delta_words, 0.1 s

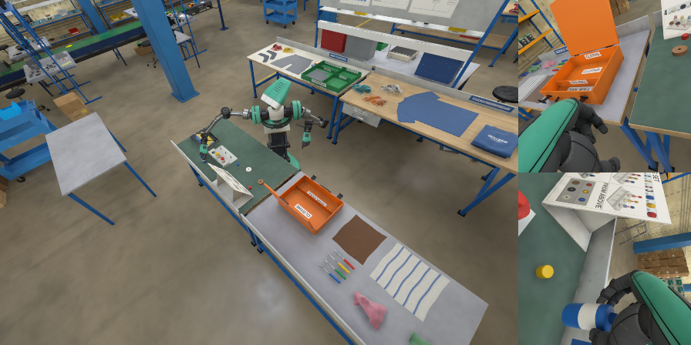R -736 1509 1455, -50 84 -21, 37 -1 -93, 31, tips 15 23 124, 24 69 126, 7 68 125, -10 43 56, -22 41 51. L 242 1473 1468, -19 98 -7, 13 9 99, 23, tips 15 -21 124, 15 -73 125, 6 -43 74, -10 -40 66, -21 -39 60. Base. Camera 1656, -9 78 62, 99 12 0

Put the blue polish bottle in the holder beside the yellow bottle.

R left 3 up 1 away 14 cw 1 close 15t501517496i499490497m500492497r500500500l500500500 L right 0 close 1t500500500i500500500m500500500r500500499l500500499 B500500500
